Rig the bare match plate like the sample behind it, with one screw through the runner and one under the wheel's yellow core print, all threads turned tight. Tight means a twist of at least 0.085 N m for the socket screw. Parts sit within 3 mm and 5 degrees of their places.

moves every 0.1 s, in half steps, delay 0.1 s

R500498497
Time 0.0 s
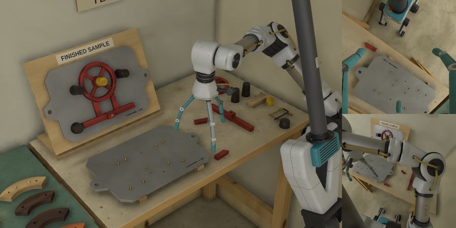C534 R525736571500600500429500430175t500404700i583548700m417548700e589681634

B499502506
B496508520
B491515537
B488520551
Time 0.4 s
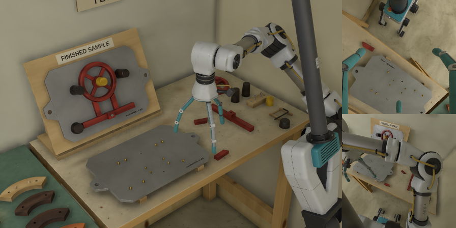C534 R524736562500600499433499426175t500404700i583548700m417548700e583682627

B486523558
B487523558
B488519550
B492512536
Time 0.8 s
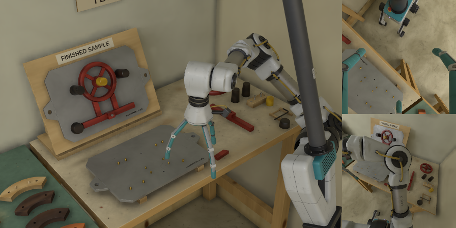C534 R518736530501600500447501415175t500404700i583548700m417548700e566681606

B496505517
hold
hold
hold
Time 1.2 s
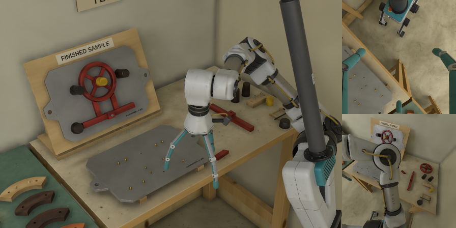C534 R519736527500600500449500414175t500404700i583548700m417548700e565681605

hold
hold
hold
hold
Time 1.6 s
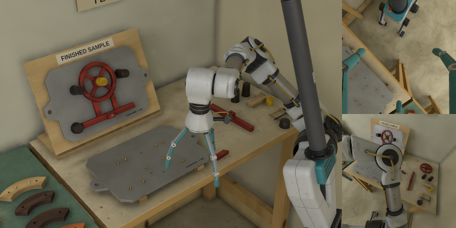C534 R519736527500600500449500414175t500404700i583548700m417548700e565681604

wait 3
R500500497
Re500498503
Re500494503
R500500497e502488503
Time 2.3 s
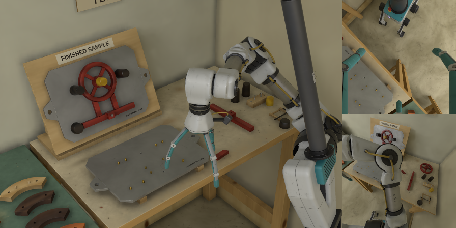C534 R519736527500600500449500414175t500404700i583548700m417548700e565681604

Re502486503
Re502482503
Re505478504
R502500499e505474504
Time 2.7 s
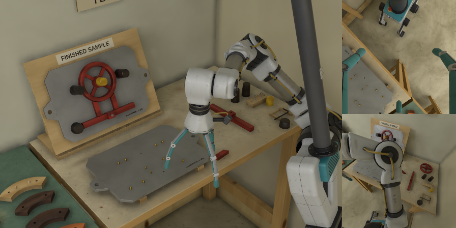C534 R519736527500600500449500414175t500404700i583548700m417548700e566677604

Re507472503
Re507470503
Re508468501
Re507468500
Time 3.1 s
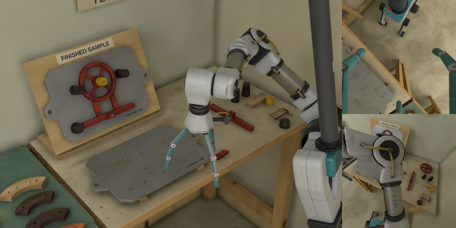C534 R519736527500600500449500414175t500404700i583548700m417548700e567672604

Re506470501
Re504470499
Re504470499
Re504470499
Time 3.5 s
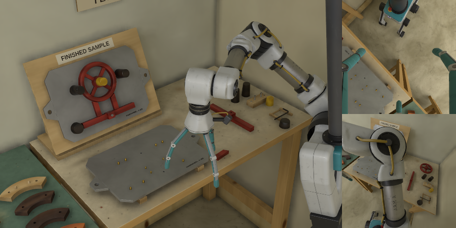C534 R519736527500600500449500414175t500404700i583548700m417548700e568667604

Re504470499
Re503470498
Re502470499
Re503466498
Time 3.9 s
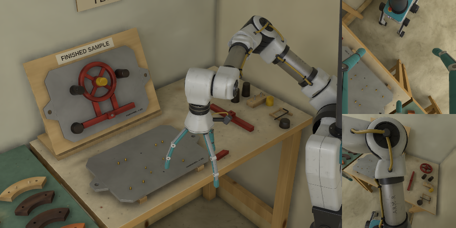C534 R519736527500600500449500414175t500404700i583548700m417548700e569662603

Re502466496
Re500466497
R502498496e500466497
Re500464497
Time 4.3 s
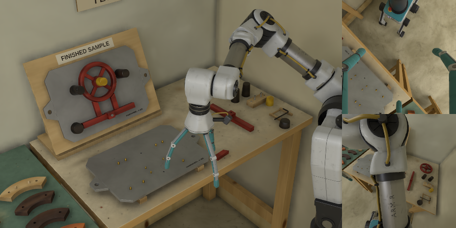C534 R519736527501600500449500414175t500404700i583548700m417548700e570656603

Re500468497
R500498497e499474498
Re499480498
Re499484498
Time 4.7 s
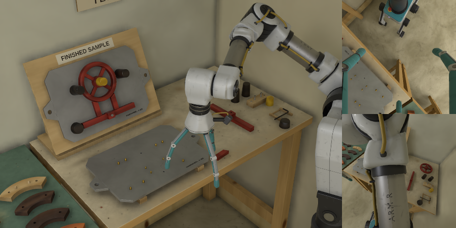C534 R519736527500600500449500414175t500404700i583548700m417548700e570651602

hold
hold
hold
hold
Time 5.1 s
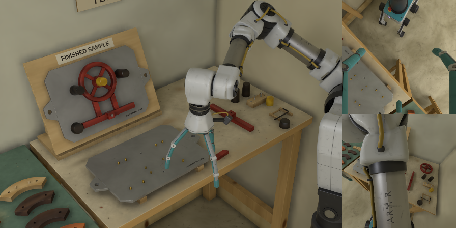C534 R519736527500600500449500414175t500404700i583548700m417548700e570650602

R503498500t500504500i497498500m503498500
R504500505t500509500i492495500m508495500
R504502509500502500500t500512500i490494500m510494500
R508506514500504500500t500511500i490495500m510495500
R508508519500506500500t500511500i490495500m510495500
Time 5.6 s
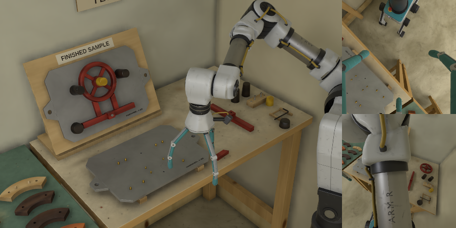C534 R520737529500600499448500415150t500418700i571541700m429541700e570650603

R511512522500506500500t500511500i490495500m510495500
R513514528500506500500t500511500i491494500m509494500
R512516533500508500500t500511500i491494500m509494500
R515518538500510500500t500511500i491494500m509494500e516494533
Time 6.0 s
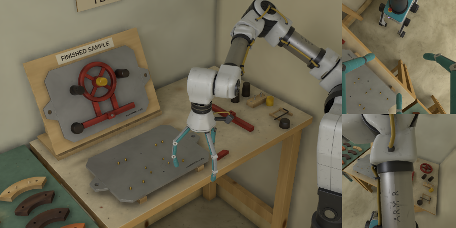C534 R521740533500600499445500417122t500433700i559534700m441534700e572650608

R516520543500512500500t500511500i490495500m510495500e516498535
R518522546500514500500t500511500i490495500m510495500e519496536
R520524548502514499500t500511500i490494500m510494500e519502540
R519526550502516499500t500512500i490494500m510494500
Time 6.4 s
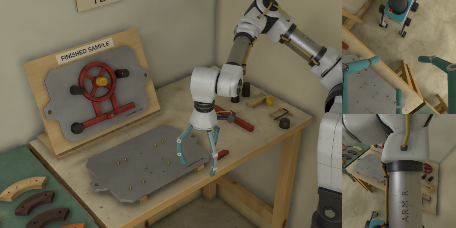C534 R524744541501600499439500421093t500448700i546527700m454527700e575649614

R518526549500516500500t500512500i490494500m510494500
R518526549501518502500t500512500i490494500m510494500
R519524550501518502500t500512500i490494500m510494500
R521524549500518500500t500512500i489494500m511494500
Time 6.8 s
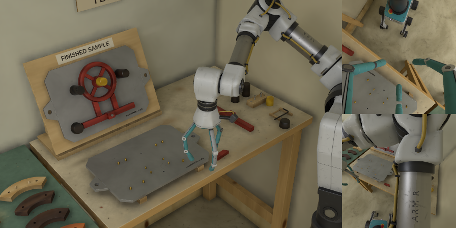C534 R527748550500600499431500427063t500464700i533519700m467519700e579650620

R521524549502518499500t500512500i489494500m511494500
R518526549500518500500t500506500i491495500m509495500e526502536
R518526549500518500500t500504500
R518524549500520500500t500505499i495497499m505497499
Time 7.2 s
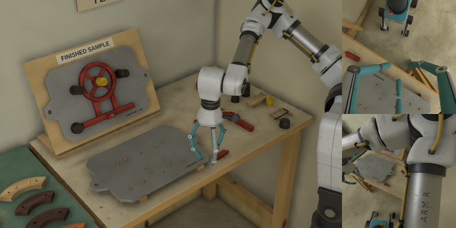C534 R530752558500600499424500435041t500473700i523513700m477513700e583650626

R519524550502520499500t500502500i499499500m501499500
R519524550502520499500
R519526550502520499500
R521526549501520502500t500499500
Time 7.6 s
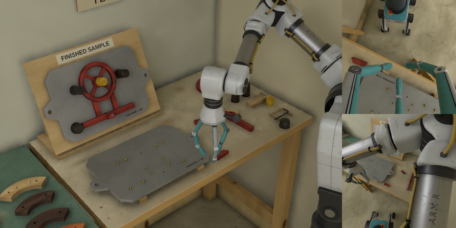C534 R532756565501600500418500442038t500475700i522513700m478513700e587651632

R519526550501520502500
R520526548500518500500e529506533
R518524549500518500500
R518524549500518500500
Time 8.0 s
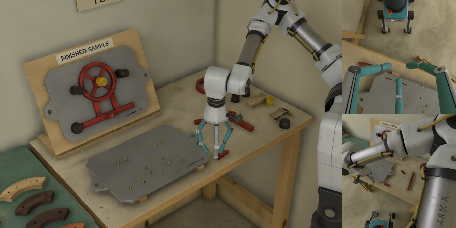C534 R535760574500600500413500451038t500474700i522513700m478513700e591652637

R519524550500518500500
R519526550500518500500
R519526550502518499500
R520526548503516500500
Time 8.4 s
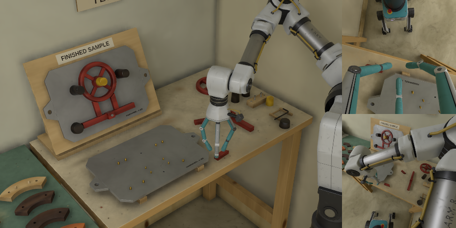C534 R539765583500600500408500462038t500474700i522513700m478513700e596655643

R518524549503516500500e531512529
R520524548500516500500e533512528
R520524548500514500500
R518522546500514500500
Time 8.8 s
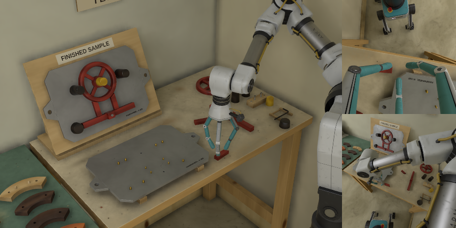C534 R541769590500600500405500469038t500474700i522513700m478513700e601656647

R516520543501512502500
R514518537502510499500
R513516532500508500500
R512514526
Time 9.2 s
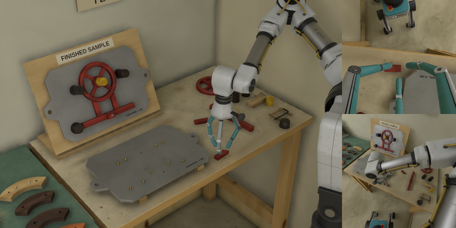C534 R544773598500600500403500475038t500474700i522513700m478513700e605659651

R509512523500504500500
R507508517
R504506512503502500500
R503504508
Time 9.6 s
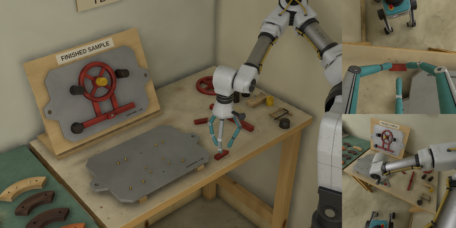C534 R545774601500600500403500476038t500474700i522513700m478513700e608660653

R504502505
hold
hold
hold
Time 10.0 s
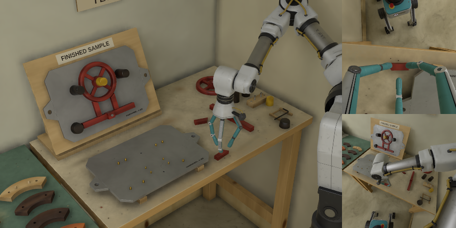C534 R545775602500600501403500476038t500474700i522513700m478513700e608660653

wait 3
R501496494
hold
R501496494
hold
hold
R500514497
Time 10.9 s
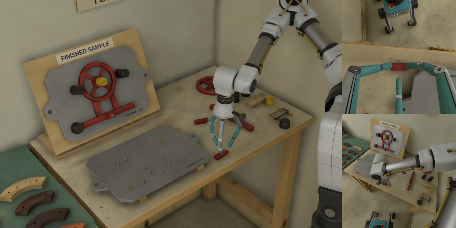C534 R545774601500600501403500476038t500474700i522513700m478513700e608660653

R500530497497498500500e492516503
R500546497
R499550498
R500542497
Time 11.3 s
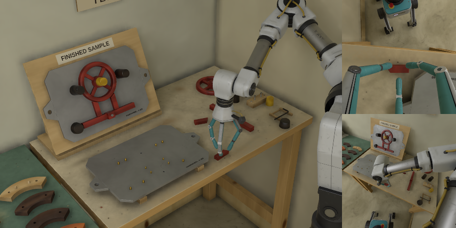C534 R545782601500600499403500476038t500474700i522513700m478513700e606663653

R500528497e495532511
Re501526512
hold
R500500497
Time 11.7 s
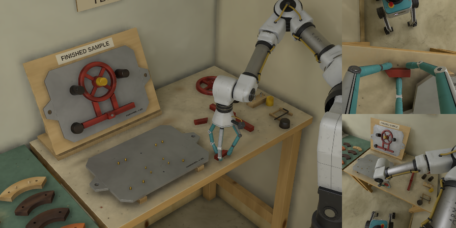C534 R545784601500600499403500476038t500474700i522513700m478513700e605667654

Rt500503500i497499500m503498500
Rt500505500i495497500m505497500
Rt500505500
Rt500501500i499499500m502499500
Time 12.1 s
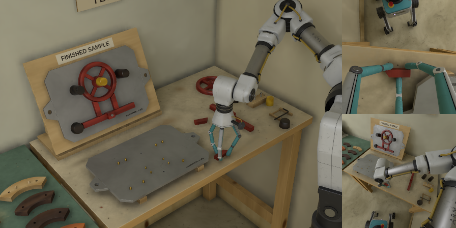C534 R545784601500600499403500476029t500479700i518510700m482510700e605667655

Rt500505499i493496498m507496498
Rt500511496i487493495m514492495
Rt500514495i483491493m518490493
Ri486495495m519489492
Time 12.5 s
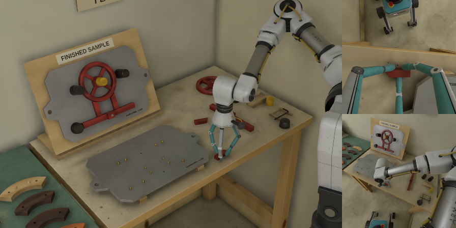C534 R545784601500600499403500476016t500487697i510501696m483511699e605667655

Ri489501498m521486492
Rt500506499i492506500m517486493
Rt500505499i493509500m515485493
Rt500503500i493510500m513486494
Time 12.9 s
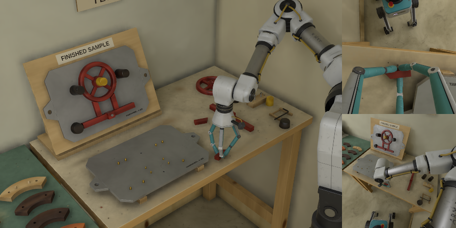C534 R545784601500600499403500476015t500488697i509501696m483511700e605667655

Rt500500501i496509500m511487495
R500496497t500497502i501508502m509492497
R500480497t500498501i502503501m509496498
R498460497500498500500t500498500i502502501m508498498
